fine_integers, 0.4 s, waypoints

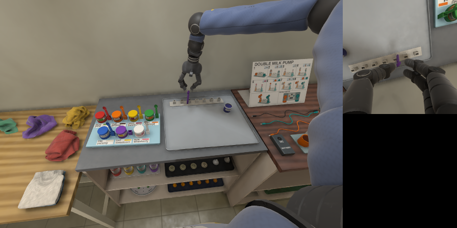R 846 -331 167, 7 3 -100, 47 88 6, 20, tips 0 -22 177, 15 21 177, -15 20 178. Base. Head -15 46. Camera 135 -29 720, 67 -18 -72, -26 -97 0
84574,-33146,16672,7436,29841,729,1961,0,-2187,17655,1517,2067,17750,-1517,1981,17757,0,0,0,-2650,8028

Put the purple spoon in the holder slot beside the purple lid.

84720,-33464,9447,8132,29626,722,1977,0,-2216,17664,1517,2104,17754,-1517,1930,17768,-3,0,0,-2647,8028
